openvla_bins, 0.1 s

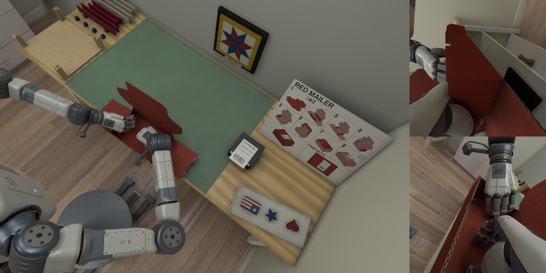R -253 35 1076, 0 33 95, -74 -64 22, 41, tips 15 19 124, 21 74 125, 4 75 125, -13 76 121, -28 77 109. L -351 -70 1117, 41 -26 88, -80 -57 20, 0, tips 18 -46 120, 20 -58 125, 4 -56 124, -12 -53 121, -27 -57 109. Base. Camera 1837, 5 -39 -92

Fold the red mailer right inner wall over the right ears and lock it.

126 134 125 119 125 136 76 128 126 128 128 129 128 128 129 128 128 128 128 128 128 128 128 128 128 128 128 128 0 128 128 128 128 128 128 128 128 128 128 128 128 128 128 128 128 128 128
